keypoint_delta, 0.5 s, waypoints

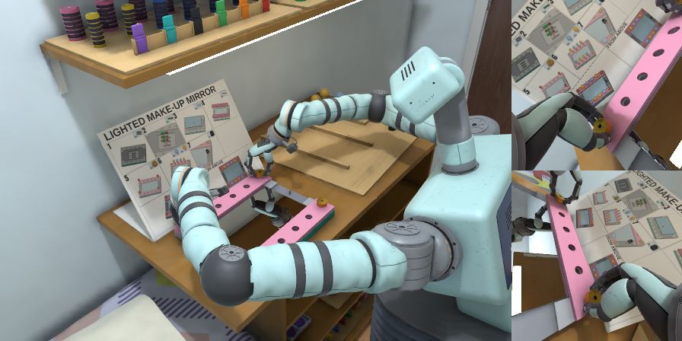R -20 703 1030, 0 100 0, -99 0 14, 21, tips 12 24 104, 18 56 105, 3 58 105. L -209 704 820, 0 100 0, 60 0 -80, 21, tips 12 -23 104, 18 -57 105, 3 -56 104. Base. Camera 754, -3 56 83, 100 5 0

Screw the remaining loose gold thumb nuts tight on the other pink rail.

R498501502474500483530500516t503514496i499490497m500493498 L500501501468500508532500493t503484496i500510497m500503500 B500500500
